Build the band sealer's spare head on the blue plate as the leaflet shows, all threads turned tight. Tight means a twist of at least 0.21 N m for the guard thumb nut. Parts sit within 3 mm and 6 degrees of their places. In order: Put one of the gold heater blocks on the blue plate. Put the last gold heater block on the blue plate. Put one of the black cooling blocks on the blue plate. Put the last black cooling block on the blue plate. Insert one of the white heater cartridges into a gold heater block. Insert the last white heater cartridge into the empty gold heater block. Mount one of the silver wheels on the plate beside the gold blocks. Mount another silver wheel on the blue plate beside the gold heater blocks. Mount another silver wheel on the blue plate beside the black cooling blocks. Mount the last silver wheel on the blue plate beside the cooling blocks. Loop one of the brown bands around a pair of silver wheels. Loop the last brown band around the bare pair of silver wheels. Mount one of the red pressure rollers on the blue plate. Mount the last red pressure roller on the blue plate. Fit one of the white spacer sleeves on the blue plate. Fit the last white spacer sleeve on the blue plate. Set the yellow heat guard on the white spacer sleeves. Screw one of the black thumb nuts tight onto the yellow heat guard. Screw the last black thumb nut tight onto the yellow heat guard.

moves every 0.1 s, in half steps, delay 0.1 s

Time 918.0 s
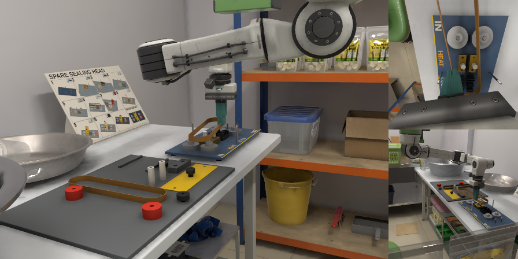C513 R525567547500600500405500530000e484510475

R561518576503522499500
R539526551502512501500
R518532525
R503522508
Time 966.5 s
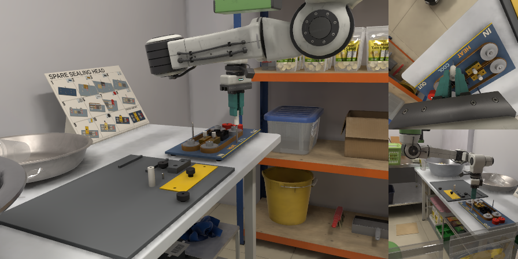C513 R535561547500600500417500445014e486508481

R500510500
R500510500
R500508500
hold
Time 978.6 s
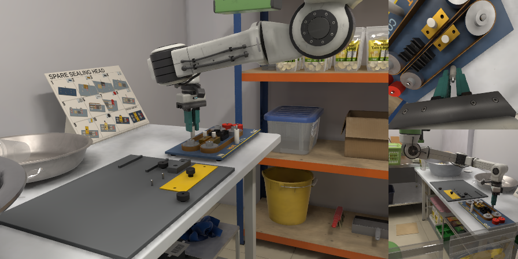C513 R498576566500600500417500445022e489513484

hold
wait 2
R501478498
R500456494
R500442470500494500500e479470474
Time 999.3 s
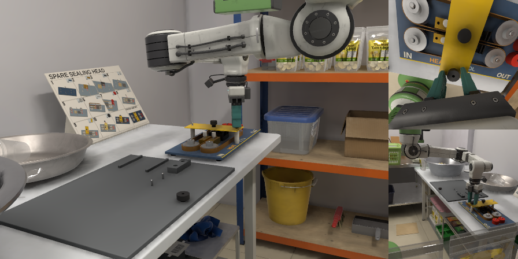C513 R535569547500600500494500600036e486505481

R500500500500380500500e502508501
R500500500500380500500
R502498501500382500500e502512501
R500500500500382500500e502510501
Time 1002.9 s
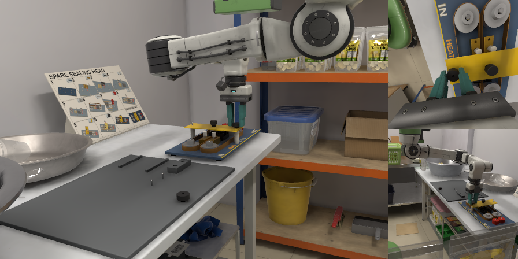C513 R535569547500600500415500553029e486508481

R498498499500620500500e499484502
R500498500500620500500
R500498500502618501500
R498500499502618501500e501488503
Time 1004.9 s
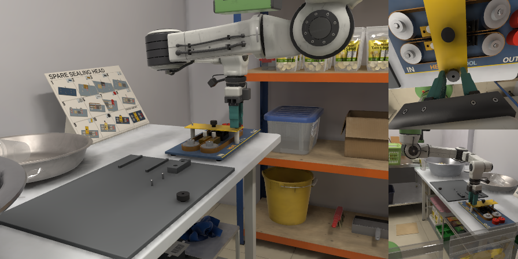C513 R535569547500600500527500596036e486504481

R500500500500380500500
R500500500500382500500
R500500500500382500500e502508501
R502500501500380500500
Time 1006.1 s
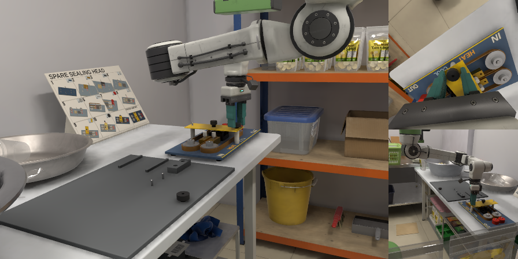C513 R535569547500600500432500426036e486511480

R500500500500380500500
R500500500500380500500e503516499
R500498500500382500485
R501498498500382500500e502516496
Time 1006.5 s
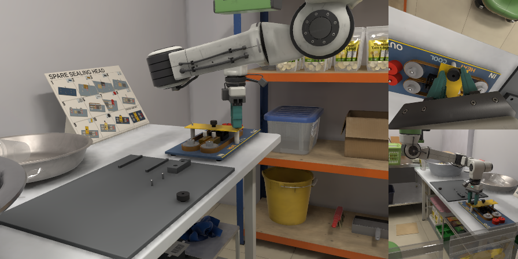C513 R535569547500600500515500401036e487515480

R501500498500388500500
R500500500500430500500
R500500500500476500500
hold
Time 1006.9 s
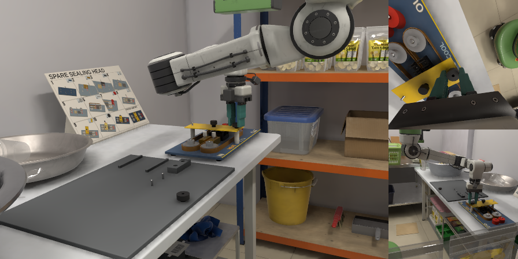C513 R535569547500600500571500430028e488519480

hold
R499500502502500501492
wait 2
R499500502500550500500e496484500
R499500502500598500500
R500500500502618501500
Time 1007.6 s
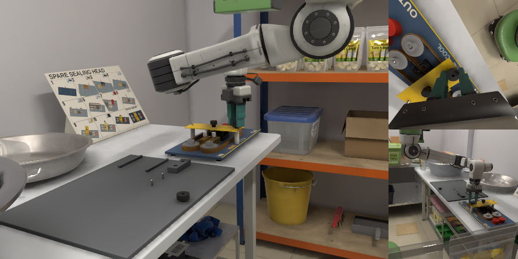C513 R535569547500600500552500415028e487518480

R500500500502620501500e496480500
R500500500500620500500
R500500500500620500500e498482504
R500500500500620500500
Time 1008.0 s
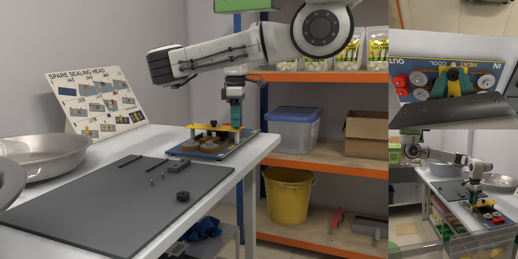C513 R535569547500600500467500406028e487514480

R500500500500618500500e498480504
R500500500500618500500
R501500498500620500500e497482501
R501500498502620501500
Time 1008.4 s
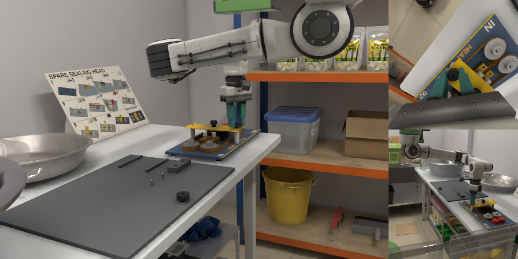C513 R535569547500600500406500467028e486510481

R501500498502620501500
R499500497500618500500e498488499
R498500499500618500500
R498500499499620502500e499486502
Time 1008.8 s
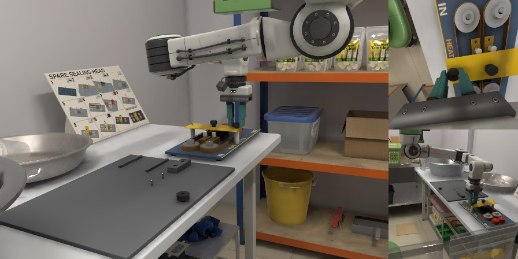C513 R535569547500600500415500552028e486508481

R498500499499620502500
R498500499499618502500e499486502
R498500499500618500500
R498500499500618500500
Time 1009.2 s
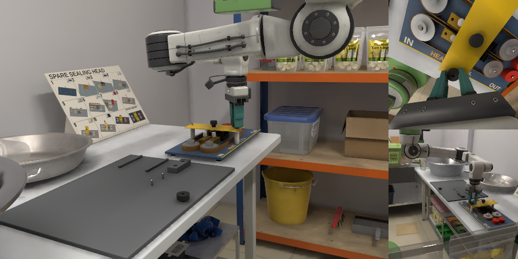C513 R535569547500600500487500599028e486505481

R497500501500620500500e498488499
R497500501502620501500
R497500501502618501500
R497500501502618501500e500494500
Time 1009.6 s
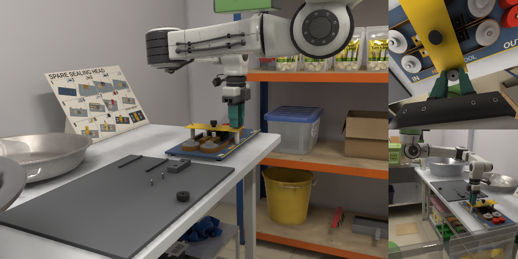C513 R535569547500600500569500572028e486503481

R497500501502618501510
R499500502500620500508e498490499
R499500502500604500500
R500500500502520501500
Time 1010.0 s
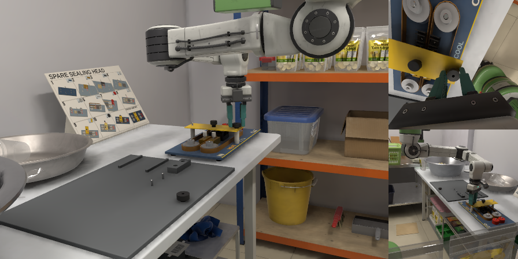C513 R535570547500600500600500493035e486502481

R500498500502430501500e500498500
R500498500500390500500
R500500500500382500500
R500500500500380500500e499508497
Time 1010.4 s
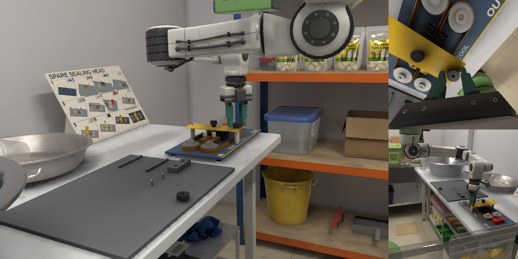C513 R535570547500600500592500539036e486502481

R500500500500380500500
R500498500500382500500e500504500
R501500498500382500500
R501498498500380500500e499506497
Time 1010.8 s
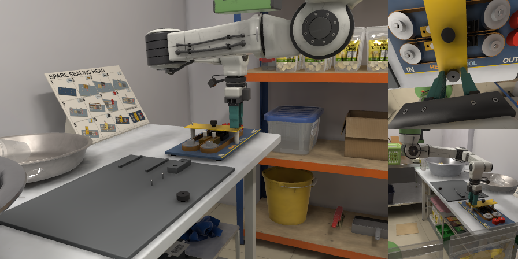C513 R535570547500600500527500596036e486504481

R500500500500380500500
R500500500500382500500e502510501
R502500501500382500500
R502498501500380500500e503506503
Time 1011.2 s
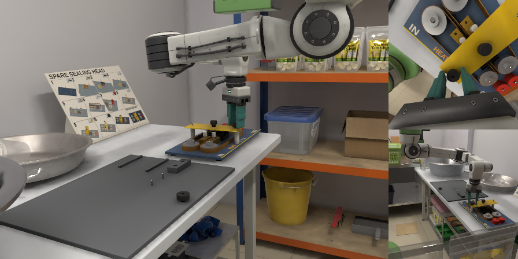C513 R535570547500600500442500581036e486506481

R500500500500380500500
R500500500500382500500e502510501
R500500500500382500500
R500498500500382500500e501512498
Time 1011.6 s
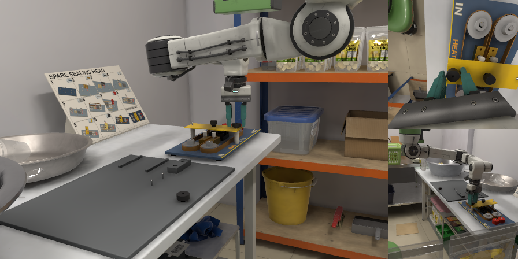C513 R535570547500600500400500506036e486508481

R500500500501380498500
R500500500500380500500e501512498
R501500498500382500500
R500498500500382500500e504512502
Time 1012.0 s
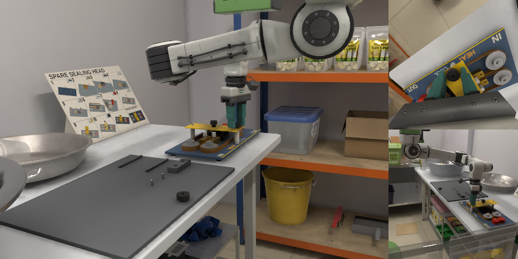C513 R535570547500600500433500426036e486511480

R500500500500380500500
R500500500500380500500e503516499
R501500498500382500485
R500498500500382500500e502516496
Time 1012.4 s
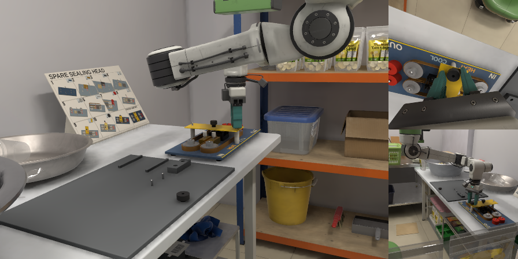C513 R535570547500600500515500401036e487515480

R500498500500388500500
R500500500500430500500
hold
R501500503502496501500
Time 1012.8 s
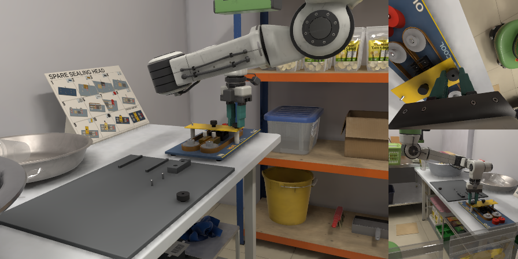C513 R535570547500600500571500430029e488519480

R501500503502500501491
hold
hold
R501500503500550500500e496484500
R501500503500600500500
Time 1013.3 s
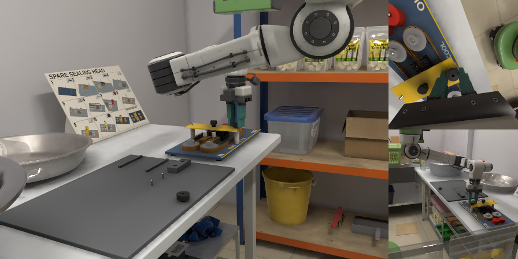C513 R535570547500600500572500431028e488519480

R502500501500620500500
R502500501500622500500e496482500
R502500501500622500500
R502500501501620498500e496480500
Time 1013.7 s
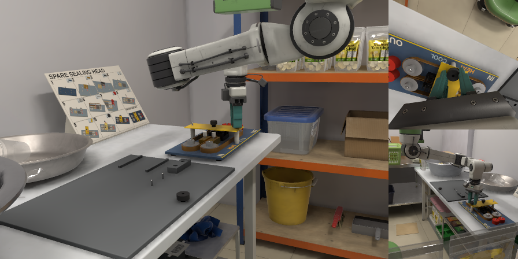C513 R535570547500600500500500400028e487515480

R502500501501618498500
R501500498500620500500e497482501
R501500498500620500500
R501500498500620500500e499486502
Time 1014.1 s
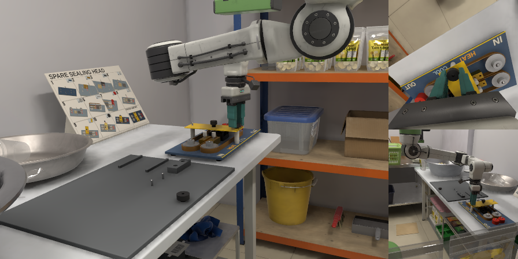C513 R535570547500600500422500438028e486511481

R501500498500618500500
R501500498500618500500e499486502
R499500497500620500500
R499500497500620500500e498488499
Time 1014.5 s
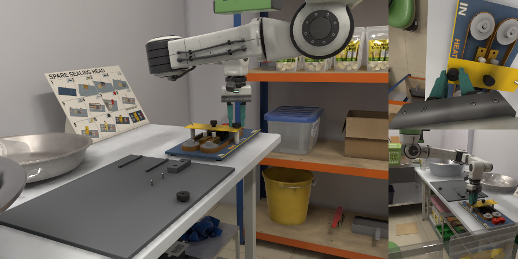C513 R535570547500600500402500521028e486508481

R499500497500618500500
R498500499499618502500e499486502
R498500499499620502500
R498500499500620500500
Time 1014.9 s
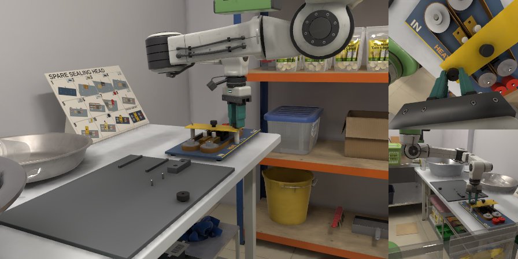C513 R535570547500600500455500589028e486506481

R496500498500620500500e500492500
R496500500500618500500
R497500501500618500500e498488499
R497500501502618501500
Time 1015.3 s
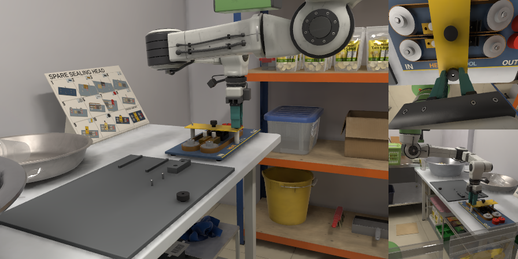C513 R535570547501600500542500591028e486504481

R497500501502620501500e498488499
R497500501502620501510
R497500501502620501508
R499500502500602500500e501494503
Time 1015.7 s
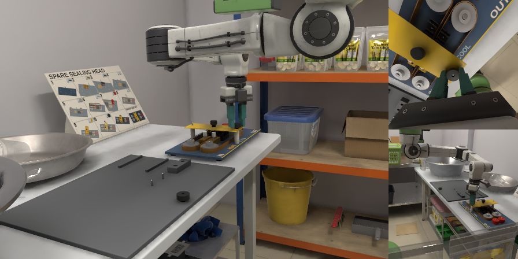C513 R535570547500600500597500524028e486502481

R499500502500520500500
R500498500500432500500
R500498500500390500500e499506497
R500500500502380501500
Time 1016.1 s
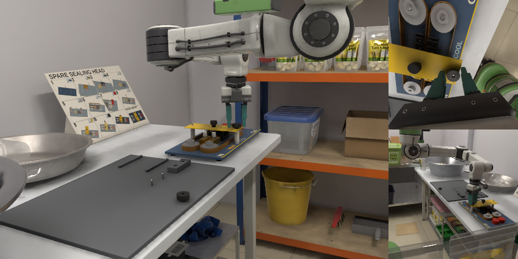C513 R535570547500600500600500507036e486502482

R500500500502380501500e499504497
R500500500500380500500
R500500500500382500500e500502500
R500500500500382500500
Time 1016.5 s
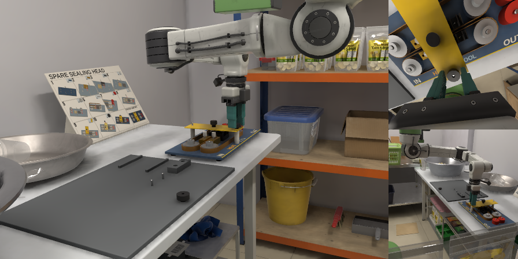C513 R535570547500600500557500582036e486504481

R500498500500380500500
R500500500500380500500e499508497
R500500500500382500500
R503498499500382500500e502510501
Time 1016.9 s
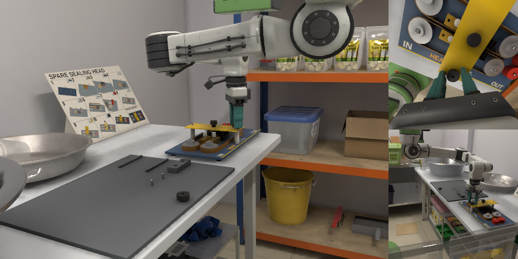C513 R535570547500600500472500596036e486505481

R500500500500380500500e502510501
R500500500500380500500
R500500500500382500500e502510501
R500498500500382500500
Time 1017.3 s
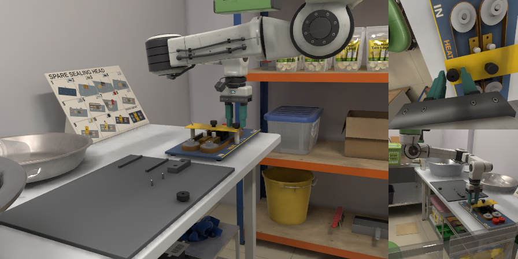C513 R535570547500600500408500538036e486508481

R500498500500382500500e501512498
R501500498500380500500e501512498
R500500500500380500500
R500500500500382500500e501512498
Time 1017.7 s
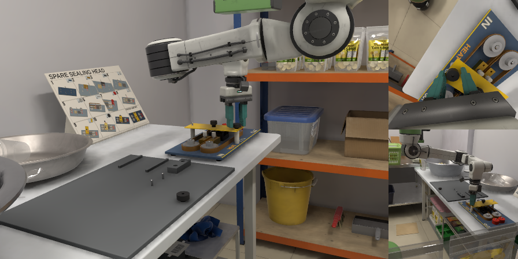C513 R535570547500600500412500452036e486510481

R500500500500382500500
R502498501500380500500e503516499
R502500501500380500500
R501500498500382500485e502516496
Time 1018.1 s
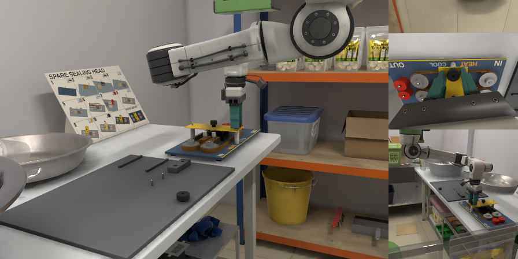C513 R535570547500600500482500402036e487514480

R500500500502382501500
R500498500500390500500
R500500500500430500500e504510502
hold
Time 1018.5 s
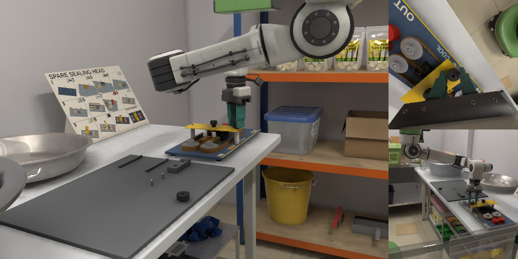C513 R535570547500600500563500422030e488518480

R500498500500496500500
hold
R500498500500500500490
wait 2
R500498500500550500500
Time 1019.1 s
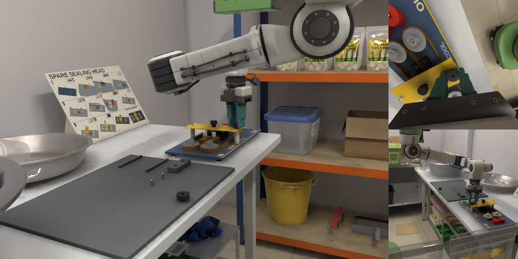C513 R535570547500600500572500430029e488518480

R500498500500600500500e496482500
R500500500500618500500
R500500500500618500500e494476500
R500500500500618500500
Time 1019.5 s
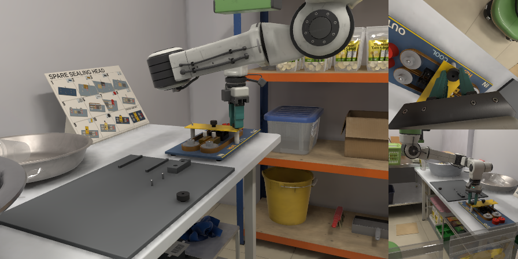C513 R535570547500600500521500402029e487516480

R500500500500620500500
R500500500500620500500e497484501
R500498500500620500500
R500498500500618500500e496486498
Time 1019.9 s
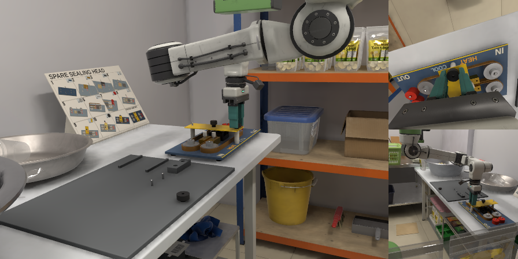C513 R535570547500600500437500422029e486512481

R500500500500618500500
R500500500500620500500e496484498
R500500500500620500500
R500500500500620500500e499486502
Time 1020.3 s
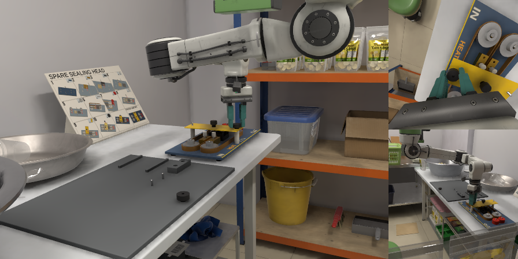C513 R535570547500600500400500500029e486509481

R498498499500618500500
R498498499500618500500e498488499
R498498499500620500500
R500498500500620500500e498488499
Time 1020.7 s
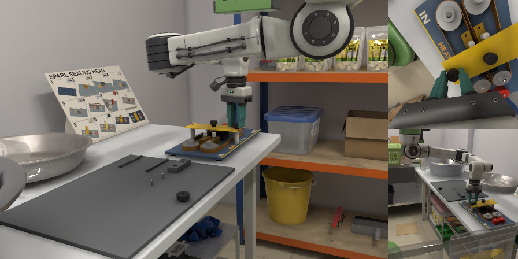C513 R535570547500600500437500578029e486506481

R498498499500618500500
R498498499500618500500
R498498499499620502500e502488505
R498498499499620502500
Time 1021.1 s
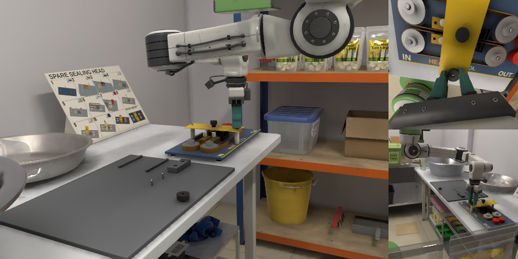C513 R535570547501600500520500598029e486505481

R501500498500480500500
R501500498
hold
hold
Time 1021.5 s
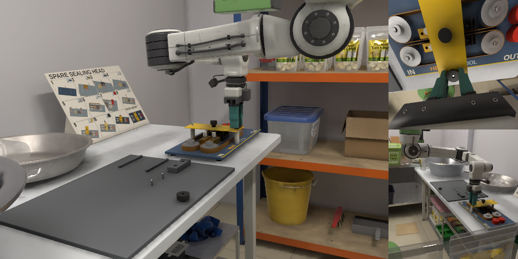C513 R535570547500600500537500593027e486505481

R501500498501498498504
R501500498501500498500
R501500498499510497500
R503500499499522497500
R503500499500528500500e501494503
